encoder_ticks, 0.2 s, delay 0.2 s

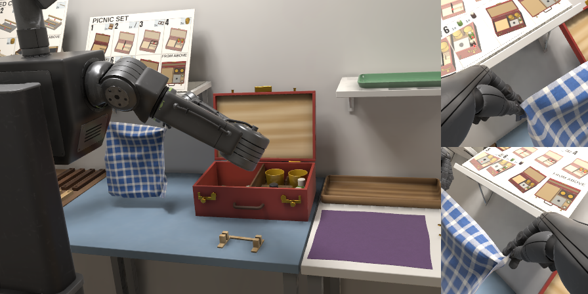R joints 22 54 -36 130 34 -35 39, 481 -101 1094, 35 48 -81, 75 37 54, 0, tips 11 44 103, 19 41 105, 4 30 101, -9 36 47, -18 35 43. L joints 15 40 -25 137 18 -65 46, 480 122 1099, 39 -31 -87, -89 12 -44, 0, tips 12 -38 105, 19 -42 105, 6 -42 106, -8 -36 47, -18 -35 43. Torso joints 839. Base. Camera -894 -763 1468, 90 32 -29, 31 -95 -8
2294,2660,1636,3527,2430,1646,2490,0,11,44,103,19,41,105,4,30,101,-9,36,47,-18,35,43,2218,2498,1760,3608,2256,1304,2571,0,12,-38,105,19,-42,105,6,-42,106,-8,-36,47,-18,-35,43,839,0,0,2048

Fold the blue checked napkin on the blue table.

2529,2759,1419,3419,2953,1778,2040,0,15,62,95,16,29,100,3,28,100,-9,36,46,-18,34,43,2208,2506,1767,3610,2260,1314,2571,0,15,-62,95,16,-29,100,4,-31,99,-8,-36,47,-18,-34,43,839,0,0,2048
